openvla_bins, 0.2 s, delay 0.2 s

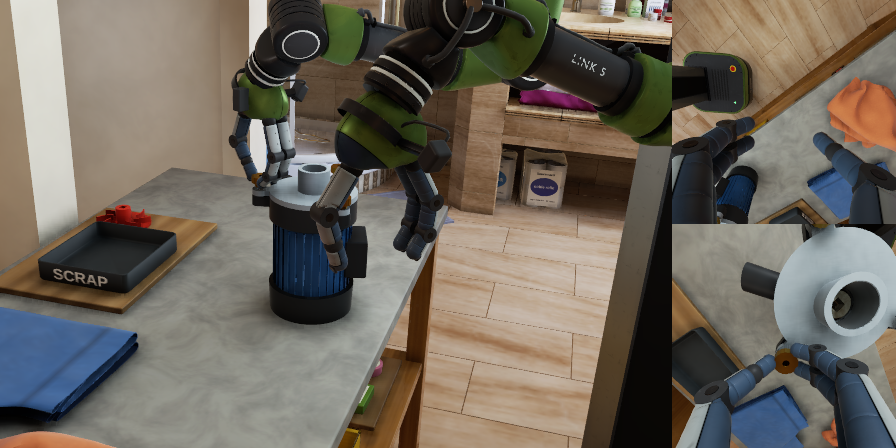R -112 -75 1139, -4 92 38, 75 28 -60, 16, tips 0 -17 144, 12 15 146, -12 16 147. L 38 23 752, -3 92 38, -86 17 -48, 63, tips 0 41 145, 12 -40 147, -12 -40 147. Base. Camera 588, 4 -92 -38

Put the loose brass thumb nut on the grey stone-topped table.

128 129 127 131 71 103 2 128 128 128 128 128 128 128 128 128 128 128 128 128 128 128 129 128 128 128 128 128 128 128 128 128 128 128 128
